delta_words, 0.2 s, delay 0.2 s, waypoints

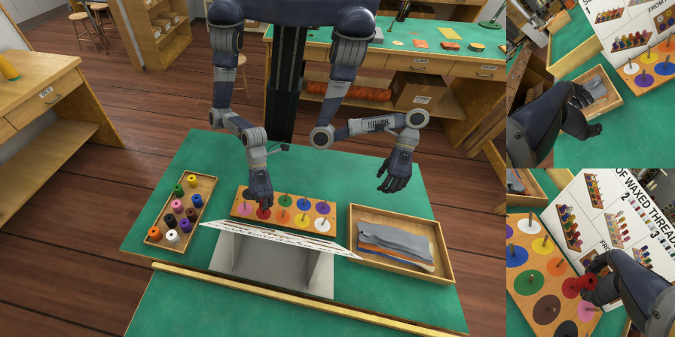R 44 722 448, 0 100 0, 22 -1 -98, 30, tips 16 23 124, 24 67 125, 7 68 125, -10 43 56, -22 42 51. L 470 684 506, -12 99 2, 22 0 98, 47, tips 15 -16 124, 21 -78 125, 4 -78 125, -13 -78 122, -28 -80 109. Base. Camera 836, 0 77 64, 100 0 0

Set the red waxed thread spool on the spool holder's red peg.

R down 6 cw 1 close 14t501512498i499495499m500493498r500500500l501499501 L away 1 close 1t500500500i500500500m500501500r500500500l500500500 B500500500
